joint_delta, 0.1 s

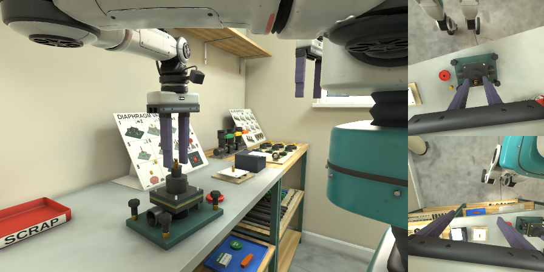R joints 132 65 -98 121 -58 107 -121, 322 -280 1150, 0 0 -100, 0 100 0, 128. L joints 93 40 -89 103 93 -92 70, 452 165 978, 0 0 -100, -12 99 0, 40. Torso joints 388. Base. Camera 11 480 1113, 73 -67 -13, -68 -73 0

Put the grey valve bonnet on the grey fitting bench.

L491499496501491508501500 B500500500
